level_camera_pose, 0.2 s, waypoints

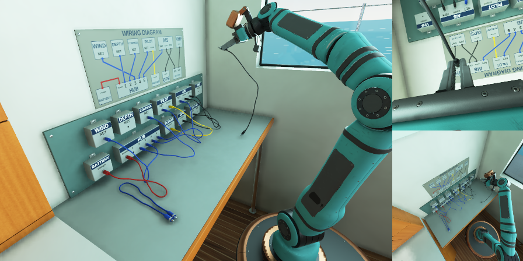R 133 72 1030, -75 49 44, -50 0 -86, 10. Camera 531, -2 44 90, 100 4 0
R533518507425549544450500414010

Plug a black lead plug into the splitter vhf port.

R532540518431560541449500414000
